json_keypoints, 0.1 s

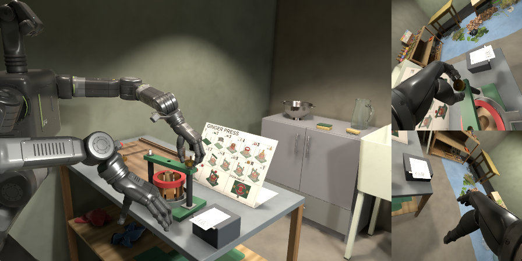R 402 -405 991, 0 0 -100, 99 -17 0, 96, tips 15 -12 123, 21 106 124, 4 106 125, -13 107 122, -28 104 102. L 553 -56 1007, 0 0 -100, -83 56 0, 37, tips 15 -21 124, 24 -73 125, 6 -73 125, -10 -41 63, -21 -40 56. Base. Camera 435 -1117 1434, 13 95 -28, 99 -13 1
{"right": {"points": [401.8, -404.9, 1110.6, 344.4, -394.8, 990.7, 458.7, -414.5, 990.4], "thumb": [15.0, -12.0, 123.1], "index": [21.1, 105.7, 124.2], "middle": [4.0, 106.3, 125.3], "ring": [-12.5, 106.7, 121.6], "little": [-28.1, 104.4, 102.2]}, "left": {"points": [553.5, -57.0, 1127.5, 529.8, -40.4, 1007.6, 577.0, -72.5, 1007.4], "thumb": [15.0, -20.6, 124.5], "index": [24.1, -72.6, 125.2], "middle": [6.4, -72.7, 125.0], "ring": [-9.6, -40.8, 62.9], "little": [-21.4, -40.1, 56.2]}, "base": [0.0, 0.0, 0.000]}

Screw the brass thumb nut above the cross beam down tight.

{"right": {"points": [401.9, -404.7, 1109.7, 344.4, -394.4, 990.0, 458.7, -414.2, 989.5], "thumb": [14.9, -12.0, 123.1]}, "left": {"points": [554.4, -57.0, 1127.2, 525.5, -53.9, 1007.4, 582.1, -59.1, 1007.1], "thumb": [15.2, -20.3, 124.5], "index": [24.1, -72.7, 125.2], "middle": [6.4, -72.8, 124.9], "ring": [-9.7, -41.2, 64.2], "little": [-21.4, -39.1, 59.2]}, "base": [0.1, -0.1, 0.000]}
